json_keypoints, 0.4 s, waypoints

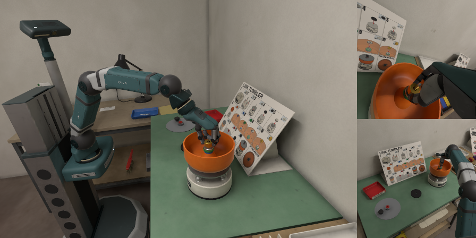R 636 -298 191, 8 9 -99, 78 -62 0, 12, tips 12 28 124, 17 68 125, 7 43 70. Camera 519 -873 575, 3 90 -44, 99 -7 -8
{"arm": {"points": [627.1, -309.7, 310.6, 623.5, -288.4, 191.5, 648.7, -308.4, 191.5], "thumb": [12.1, 28.4, 124.4], "index": [16.8, 67.8, 125.0], "middle": [6.5, 43.5, 70.4]}}

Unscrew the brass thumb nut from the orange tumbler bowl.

{"arm": {"points": [627.1, -309.9, 310.5, 628.3, -292.5, 191.4, 643.9, -304.9, 191.4], "thumb": [7.3, 46.3, 121.4], "index": [24.0, 51.9, 121.3]}}
